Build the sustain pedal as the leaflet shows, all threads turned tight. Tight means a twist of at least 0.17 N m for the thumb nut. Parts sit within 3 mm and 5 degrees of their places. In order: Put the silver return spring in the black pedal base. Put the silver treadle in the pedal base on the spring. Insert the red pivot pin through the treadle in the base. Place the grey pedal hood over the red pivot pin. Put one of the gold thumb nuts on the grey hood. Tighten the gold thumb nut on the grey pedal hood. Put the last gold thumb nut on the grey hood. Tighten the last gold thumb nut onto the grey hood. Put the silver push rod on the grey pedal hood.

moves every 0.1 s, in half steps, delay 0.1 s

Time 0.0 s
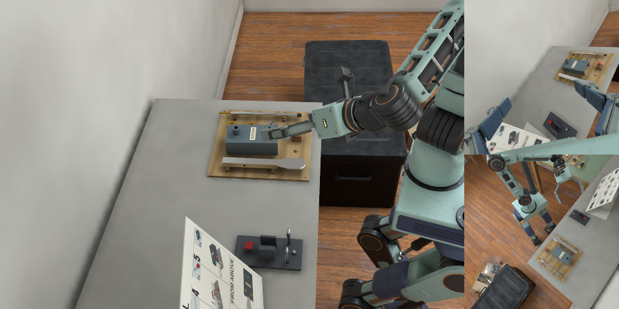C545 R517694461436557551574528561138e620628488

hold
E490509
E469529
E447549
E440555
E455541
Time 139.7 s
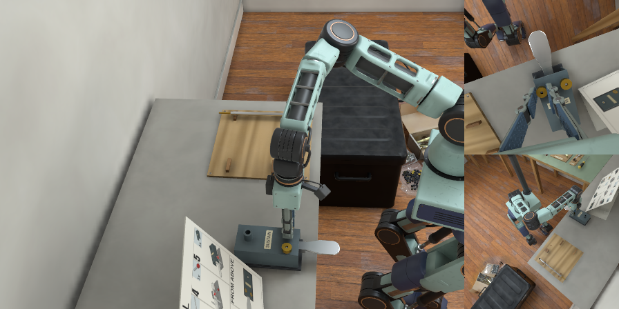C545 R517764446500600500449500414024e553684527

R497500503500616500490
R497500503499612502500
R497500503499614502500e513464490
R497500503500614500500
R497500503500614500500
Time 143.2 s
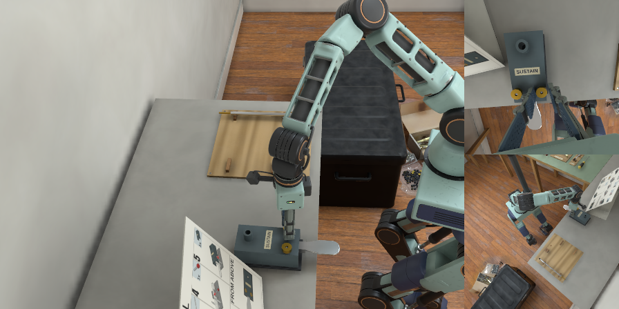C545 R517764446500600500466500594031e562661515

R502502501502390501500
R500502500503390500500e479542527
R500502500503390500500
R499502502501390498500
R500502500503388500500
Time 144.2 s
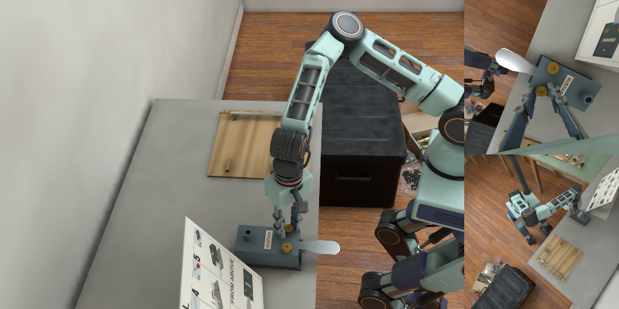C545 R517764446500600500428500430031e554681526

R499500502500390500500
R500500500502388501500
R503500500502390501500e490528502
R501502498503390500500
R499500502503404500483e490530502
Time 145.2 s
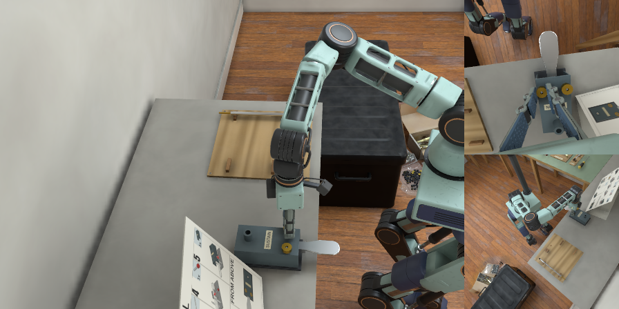C545 R517764446500600500478500402022e552686527

R497500503499614502500
R497500503499614502500e511468493
R497500503498612499500
R497500503497614500500
R497500503499614502500
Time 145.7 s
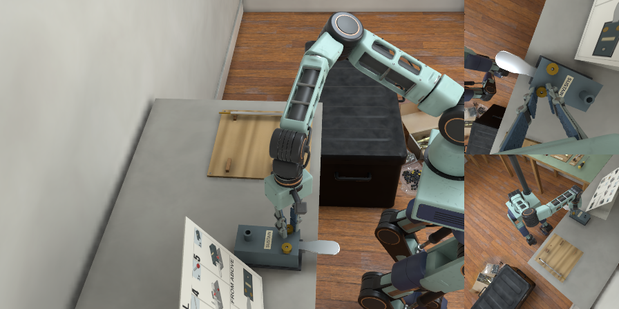C545 R517764446500600499405500469022e555678525

R499500502500614500500e515462484
R499502502500614500500
R499502502500614500500
R499502502500612500500e518462481
R499502502499612502500
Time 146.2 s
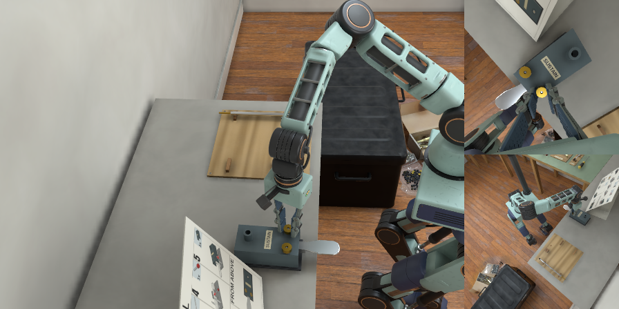C545 R517764446500600500434500575023e559667519

R499502502499608502500
R500500500500480500500
hold
hold
hold
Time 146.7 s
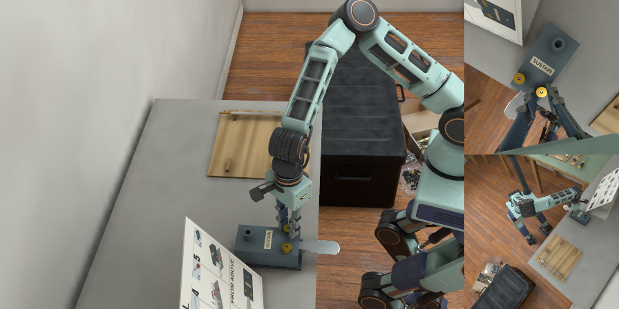C545 R517764446500600499436501577023e560666519

hold
R498500499500504500500
R498500499500510500500
R500500500500514500500
R500500500500516500500
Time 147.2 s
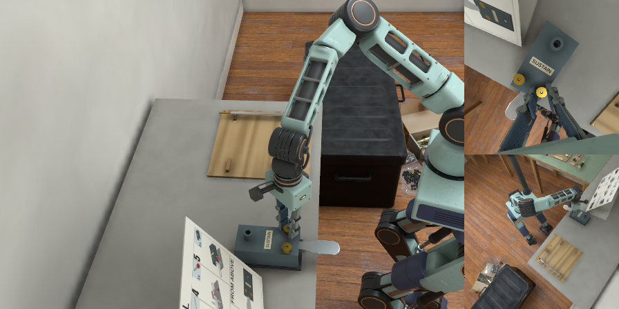C545 R517764446500600500440501580023e560665518

R500500500500516500500
R500500500500516500500
R500500500500512500500
R500500500500508500500
R500500500500506500500
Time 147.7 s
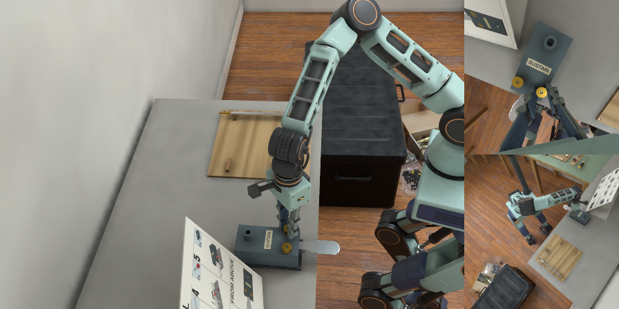C545 R517764446500600500449501586023e561664517

R500500500500506500500
R500500500500506500500
R500500500500508500500
R500500500500512500500
R500500500500514500500
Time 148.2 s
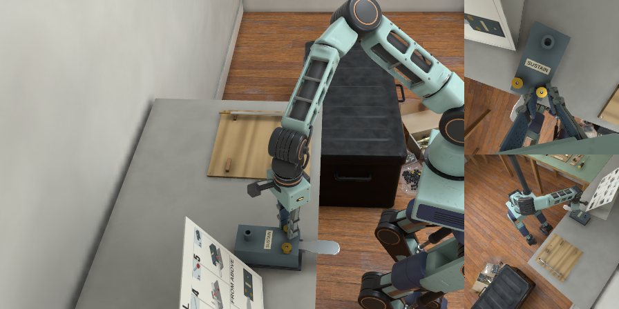C545 R517764446500600500454501589023e561663517

R500500500500514500500
R500500500500514500500
R500500500500510500500
hold
hold
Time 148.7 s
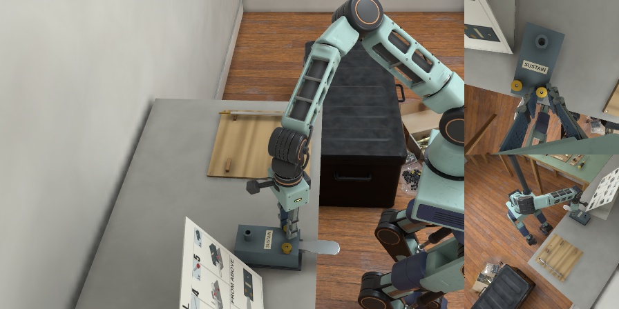C545 R517764446500600500462501592024e562663516

R500500500500502500512
Re497506503
hold
hold
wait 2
R500482500
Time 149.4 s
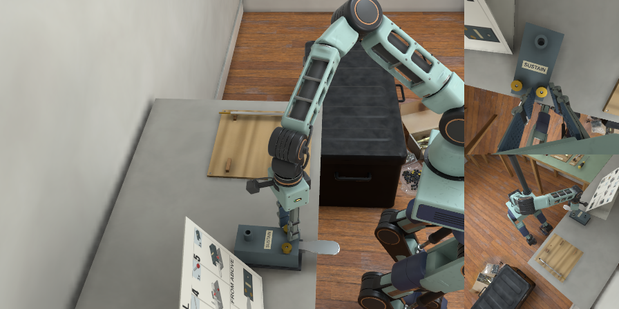C545 R517764446500600500463501593036e561663517

R500462500
R499446507
R501442518500502500494
R498442534500506500500
R499446553501508498500
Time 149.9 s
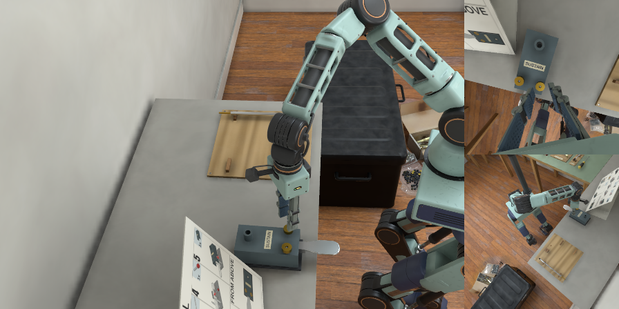C545 R516751450500600499465501594030e568657519

R497454572501508498500
R494460587500508500500
R495468599500510500500e547492550
R496476602501512498500
R494484600501512498500
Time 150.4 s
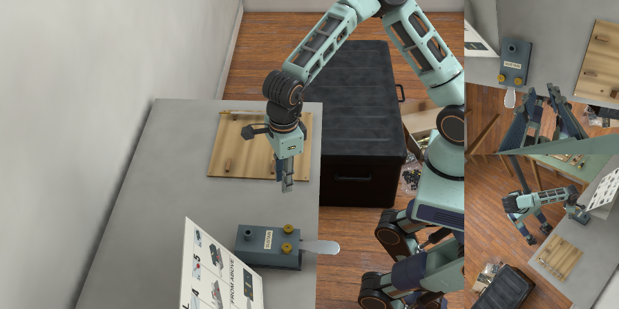C545 R515741471500600499472501596030e581654531

R494488600503512500500
R494492600503512500500
R493494602501512498500
R493498602500512500500
R494502603500514500500
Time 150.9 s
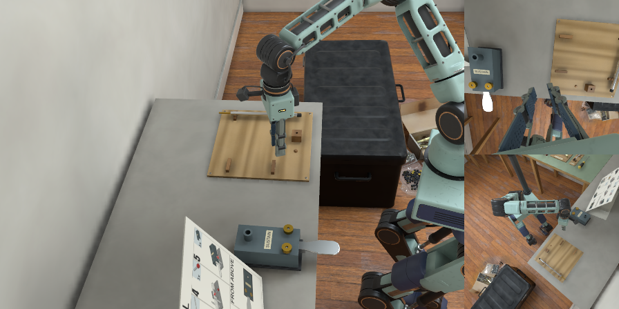C545 R513738499501600499483501599030e592655541

R494504603503514500500e523516532
R494508603503514500500
R494512600501512498500
R493512602502512501500
R493516602502512501500
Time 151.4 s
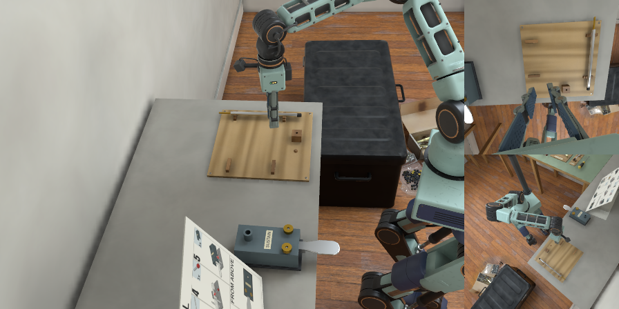C545 R511741530501600499497501600030e597660549

R494520600502512501500
R494526597501512498500
R495532599501512498500
R495540593502510501500
R494546587502510501500
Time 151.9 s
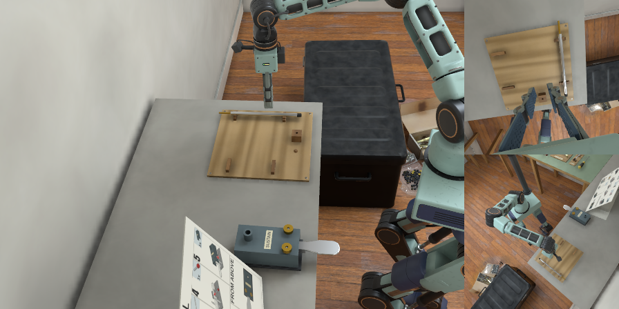C545 R510747554502600499507501600030e597668556

R494552572502510501500
R495556555502508501500e492538522
R498552534e496532517
R499540517503502500500e497520510
R501520506503502500500
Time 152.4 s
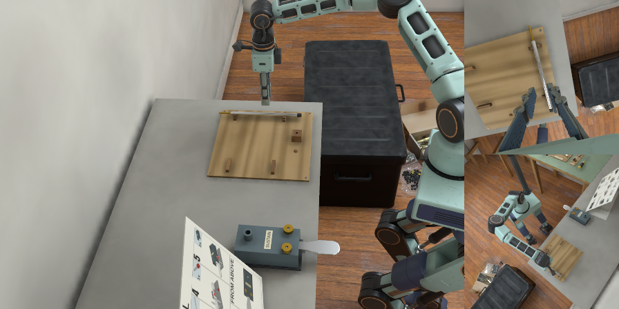C545 R509762570501600499514501599030e595677561

R499506502
hold
hold
R501518498
R501538498
